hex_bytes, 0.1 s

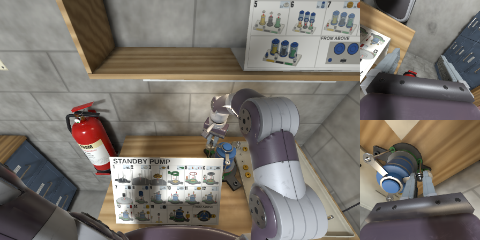R 151 588 464, -1 100 1, -87 -1 49, 18. L -383 591 118, 1 100 0, -96 1 -28, 94. Base. Camera 769, 0 69 72, 100 0 0

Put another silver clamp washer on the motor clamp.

801800809800800800FFF800800800800800800000800800800
